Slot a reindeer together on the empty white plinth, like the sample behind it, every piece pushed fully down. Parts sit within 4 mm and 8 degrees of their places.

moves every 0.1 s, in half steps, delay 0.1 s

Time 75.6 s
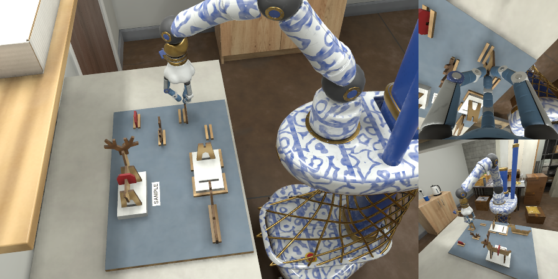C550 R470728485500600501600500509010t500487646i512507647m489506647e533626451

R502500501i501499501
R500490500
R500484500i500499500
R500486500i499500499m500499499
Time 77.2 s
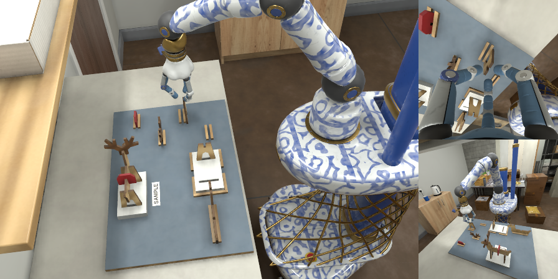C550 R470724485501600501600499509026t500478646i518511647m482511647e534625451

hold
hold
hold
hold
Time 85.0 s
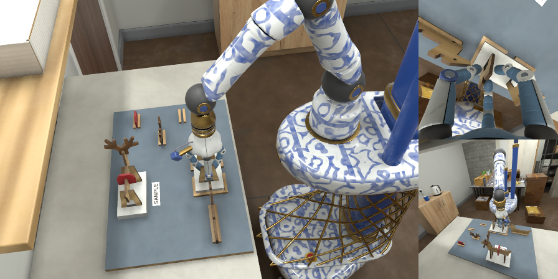C550 R488734419501600493490507599027t500478647i518511646m482511646e548619440

R500464500
R501450498502496501500
R502448494502488501500
R502454478501468503500
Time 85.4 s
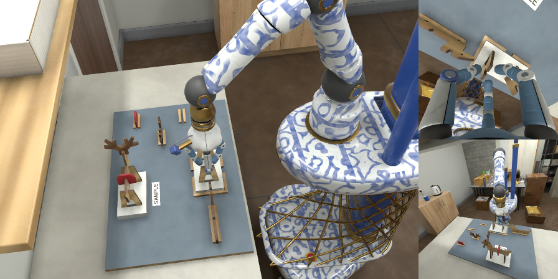C550 R488727419500600493487507599028t500478647i519511646m481511646e551617442

R503466462502446504500
R503480450505428503500
R505492444503420502500
R504498441502418504500
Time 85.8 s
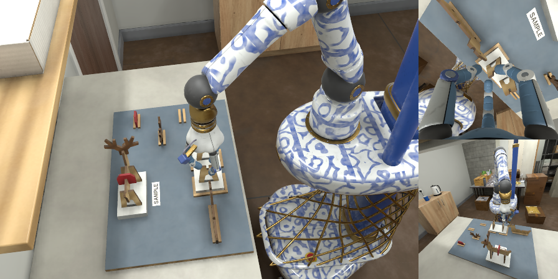C550 R489720410500600496448504585028t500478647i519511646m481511646e554616442

R504502441502416504500
R505506439503416502500
R504510441503418502500
R504512446503422502500
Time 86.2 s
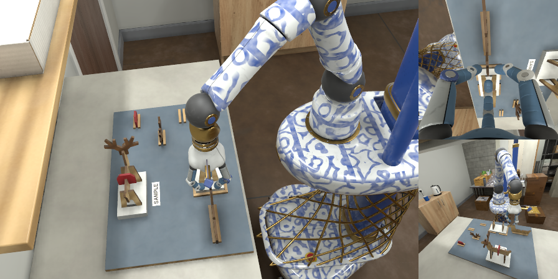C550 R490721398500600498408501539028t500478647i519511646m481511646e550618438

R505514451502428501500
R502512463502448501500
R501508477502468501500
R502504489500484500500
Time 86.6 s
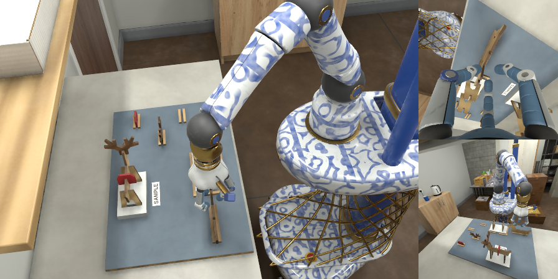C550 R490724389500600500400500495028t500478647i519511646m481511646e546621434

hold
hold
R500516500
R500534500500500500500
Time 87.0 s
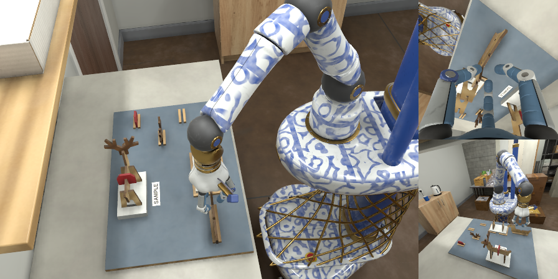C550 R491725388500600500401500490028t500478647i519511646m481511646e546622433

R499550502500498500500
R499556502t500504499i498499500m502498500
R500554500t500506499i496498500m504497500
R501548498t500506500
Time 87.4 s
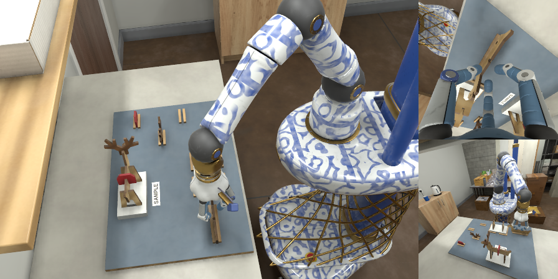C550 R490737388500600500401500489024t500481646i518510646m482510646e541626430

R503536499t500504500i496498500m504498500
R502524501t500504500i496498500m504498500
R500512500t500505500i496498500m504498500
Ri496498500m504498500
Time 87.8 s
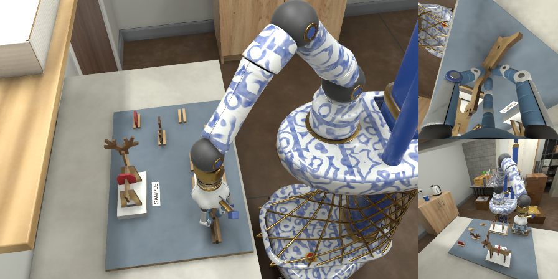C550 R491743388500600500401500489014t500486646i513508646m487508647e539628428

R500500500t500505500i496497500m504497500
Rt500499500i496497500m500499500
Ri496497500
Ri495496499
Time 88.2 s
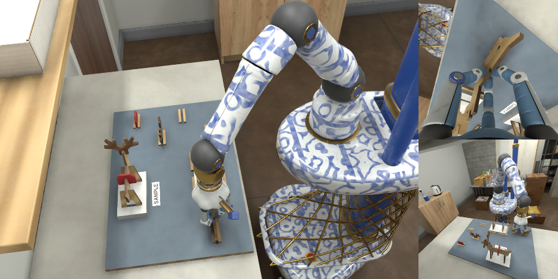C550 R491743388500600500401500489010t500487647i511507647m488507647e539628428

Ri495496499
Ri495496500
Rt500504498i496497497m504498498
Rt500509496i491494494m510495495
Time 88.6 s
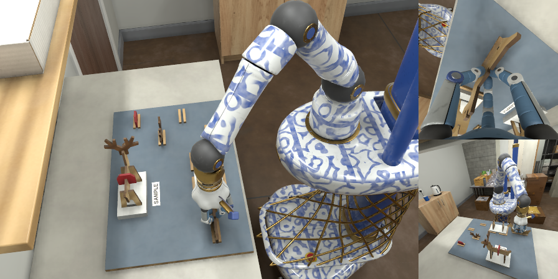C550 R491743388500600500401500489008t500485647i506505648m488506647e539628428

Rt500513493i487491489m515492491
R500496500t500513493
R500482500t500512494i488491491
R499462502m511493493
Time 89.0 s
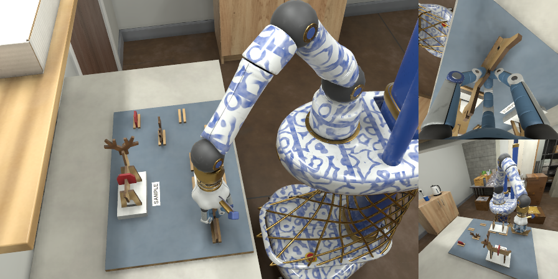C550 R491742388500600500401500489002t500488646i504505645m493505644e539628429

R499430513
R497404527
R494404558500500496500
R490418586
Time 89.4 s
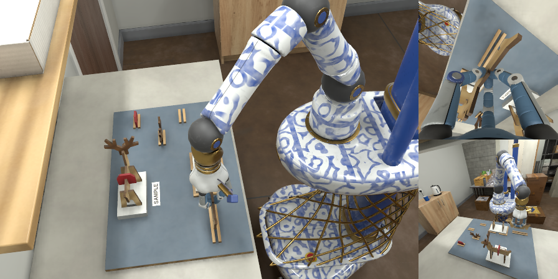C550 R490724394500600500401500489002t500488646i504505645m493505644e547620436

R486444607502500494500
R486466619502500494500
R486488622500500493500
R487500613500500493500
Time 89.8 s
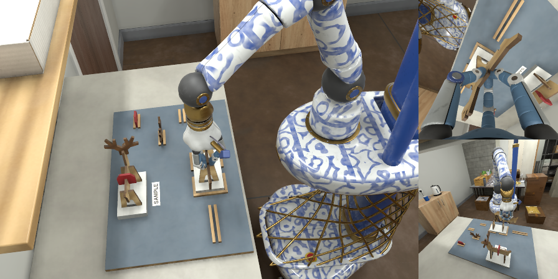C550 R487716417504600499401504489002t500488646i504505645m493505644e552616447

R491510585
R494514551502500497500
R498510522
hold
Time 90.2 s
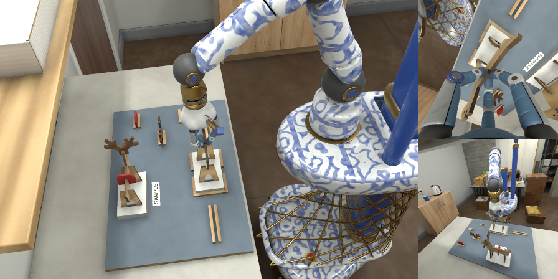C550 R486718430507600499401507489002t500488646i504505645m493505644e551616450

hold
hold
R498500499502500501500
R499504497504500500500
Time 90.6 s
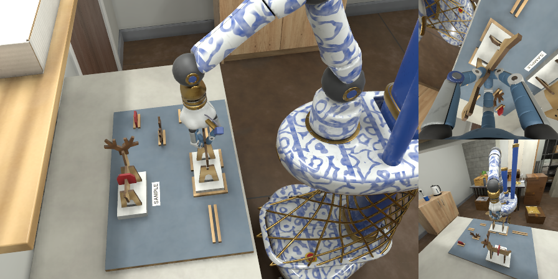C550 R486718430507600499401507489002t500488646i504505645m493505644e551616450

R500506496504500500500
R500508496
R499510497502500501500t500512494i489491492
R499512497
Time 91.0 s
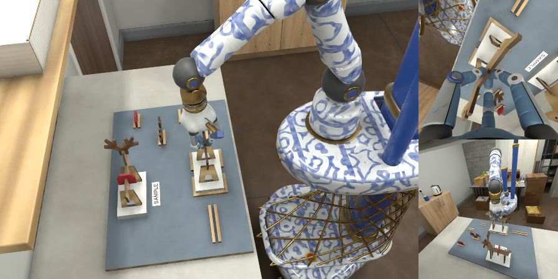C550 R486720429506600502401506489002t500488646i504505645m493505644e550616449

R501510498
R502510501
R500510500
R500512500
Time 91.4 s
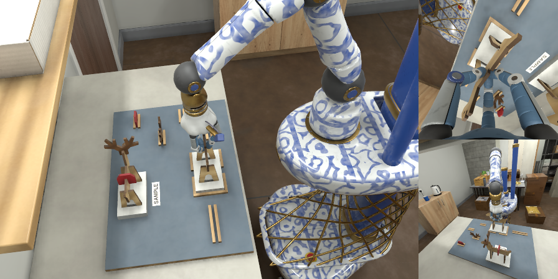C550 R486722429506600502401506489002t500488646i504505645m493505644e549617448

R500512500
R500510500
R500510500
R500510500
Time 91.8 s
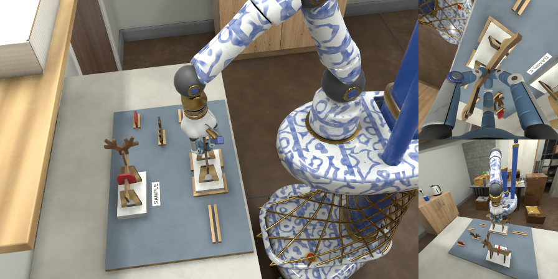C550 R486725429506600502401506489002t500488646i504505645m493505644e548617448

R500510500
R500510500
R500510500
R500510500
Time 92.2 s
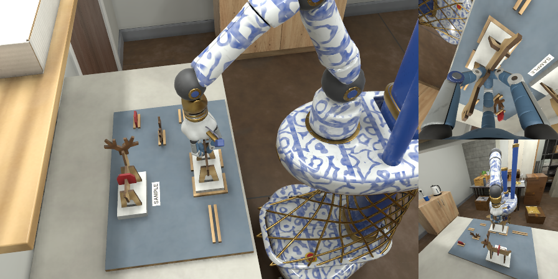C550 R486727429506600502401506489002t500488646i504505645m493505644e547618448

R500510500
R500510500
hold
R500498500
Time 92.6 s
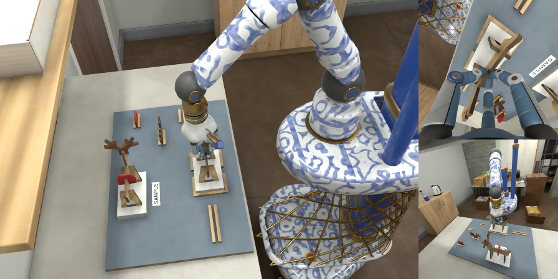C550 R486728429506600502401506489002t500488646i504505645m493505644e546618447

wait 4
Ri490491493
Rt500507497i494495497m506496497
R502498501t500501500i499499500m501500500
Rt500499500i501500500m499500500
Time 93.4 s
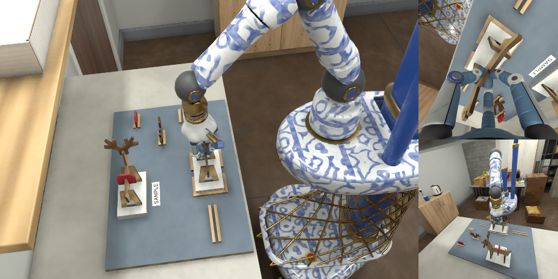C550 R486728429506600502401506489002t500488646i505505646m493505644e546618448

R500498500t500499499i501500499m499500499
Rt500498499i502501499m498501499
Rt500498499i502501499m498501499
Rt500492500i512506500m492504501
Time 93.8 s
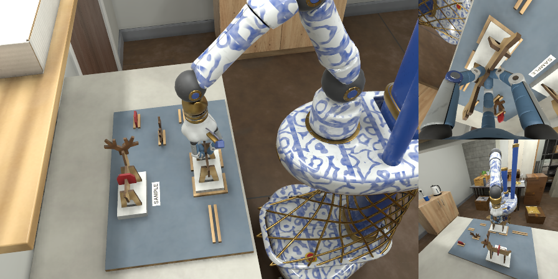C550 R486728429506600502401506489007t500485646i506506646m491506644e546618448

Ri512505501m492504502
Rt500496501
Rm496502501
R500492500t500500501i503501501m497502501
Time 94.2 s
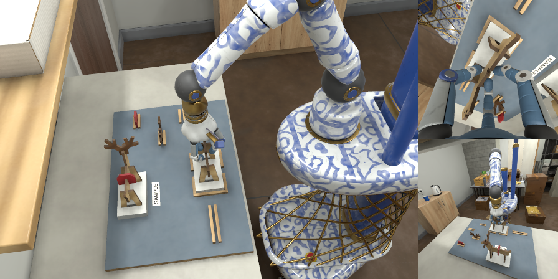C550 R486728429506600502401506489024t500478646i517510646m484510646e546618448

R500478500t500499500
R494458501
R482442505
R456442513m499500500
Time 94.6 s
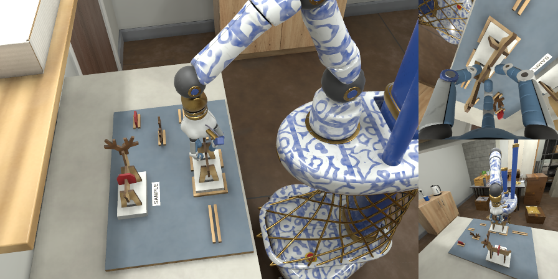C550 R485721429506600502401506489028t500478647i519511647m481511646e549617449

R423458524499500502500
R400480538
R395502554499500502500
R399516566500500504500
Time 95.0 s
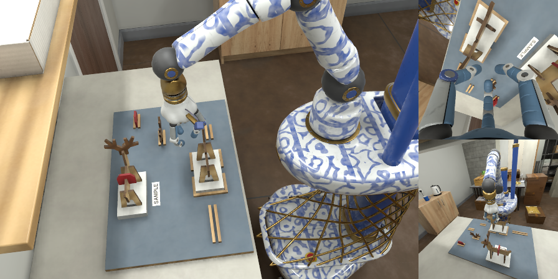C550 R471714434505600502401506489029t500477647i519511647m481511647e542620449

R405524575
R412530579500502504500
R417536585
R425538592500500504500
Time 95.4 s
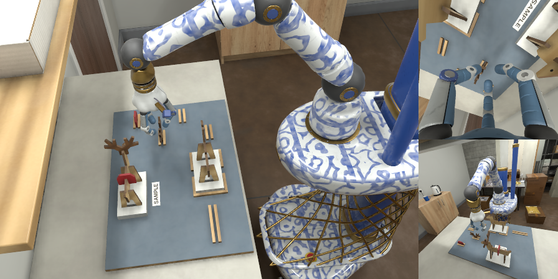C550 R449719451504600501401504490029t500477647i519511647m480511647e523634455

R432538596500500504500
R438538598500500504500
R443538597500502504500
R452534583
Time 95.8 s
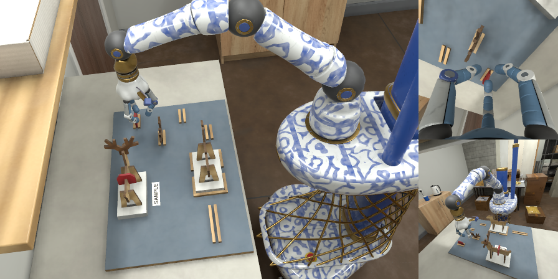C550 R437726469502600500401502490029t500477647i519511647m480511647e514644462

R463524557
R478512531502500504500
R491504513
hold
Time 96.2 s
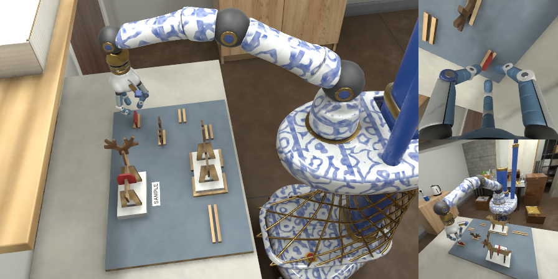C550 R429731482500600500400501490029t500477647i519511647m480511647e508655468

hold
hold
R500512500
R499528502t500503500i497498500m502499500
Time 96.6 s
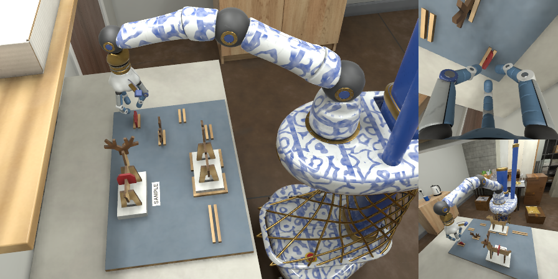C550 R429732482500600501400500490029t500477647i519511647m480511647e508655468

R499536502t500505500i495497500m504498500
R500538500t500505500
R500532500t500505500i495497500m504498500
R500522500t500505500i495497500m504497500
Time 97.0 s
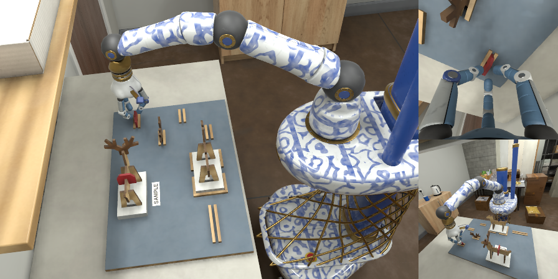C550 R429739482500600501400500490020t500482647i515509647m484510647e507657469

R500510500t500505500i495497500m504497500
Rt500505500i495497500m504497500
R500500500t500505500i495497500m505498500
Rt500500499i499499500m505497500
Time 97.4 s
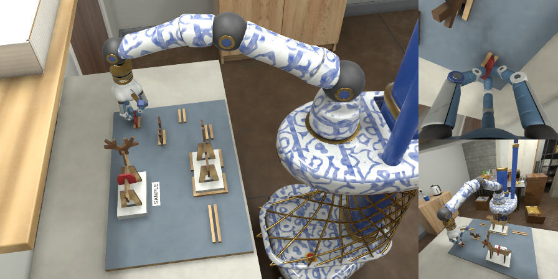C550 R429741482500600501400500490010t500487647i511506648m487507647e506658469

Ri500499499m505497499
Rt500499499m505496499
hold
Rt500506498i493495497m505497497
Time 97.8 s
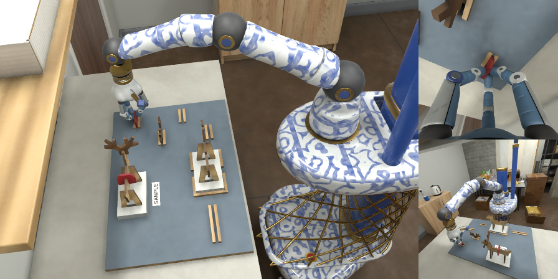C550 R429741482500600501400500490008t500485647i510506647m492505647e506658469

Rt500511495i487492493m509494493
Rt500514493i484490490m513492490
R500498500i487491492m511491492
R500484500
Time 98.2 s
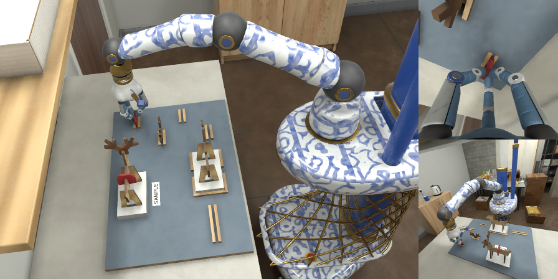C550 R429741482500600501400500490002t500487646i506504646m494505645e506658469

R502468497
R512454481497510501500t500512494i489491492
R525448461497524501500
R544444438498542499500
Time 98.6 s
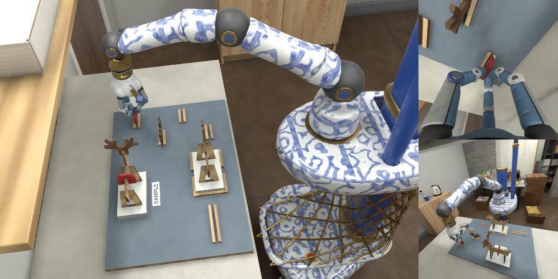C550 R430734480500600500400500496002t500487646i506504646m494504645e508654468

R559444419498554499500i487492491m513492491
R570450412497560498500
R578454412497564498500
R584460413497566498500
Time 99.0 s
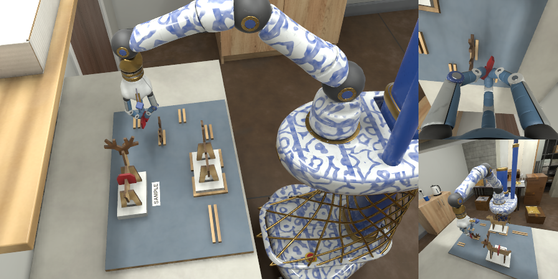C550 R445722461499600498408500540002t500487646i506504646m494504645e523634456

R587462416496568495500
R590466418496568495500
R593470422496568495500
R599474426496568495500
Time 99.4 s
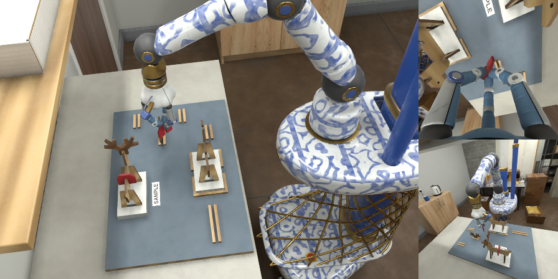C550 R463715443500600496439503579002t500487646i506504646m494504645e540622448

R599476430496568495500
R595484440497562493500
R583492451499554494500
R559502467498538496500
